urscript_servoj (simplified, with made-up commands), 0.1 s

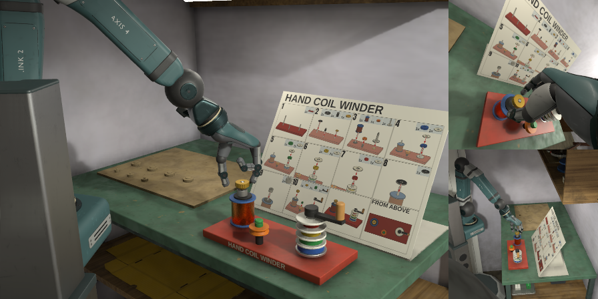R joints 66 -3 141 5 1, 234 -359 125, 1 0 -100, 38 -92 0, 29, tips 20 14 125, 15 74 125, 6 43 74. Torso joints 608. Base. Camera -767 -462 495, 95 13 -29, 13 -99 -4
servoj([1.1588, -0.0503, 2.4611, 0.0834, 0.0247])
rq_move(178)
set_thumb([0.020, 0.014, 0.125])
set_index([0.015, 0.074, 0.125])
set_middle([0.006, 0.043, 0.074])
set_torso([0.608])
set_base([0.000, 0.000, 0.0000])

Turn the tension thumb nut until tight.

servoj([1.1547, -0.0345, 2.4757, 0.0562, 0.0288])
rq_move(189)
set_thumb([0.016, 0.019, 0.124])
set_middle([0.006, 0.043, 0.075])
set_base([0.000, 0.000, 0.0004])
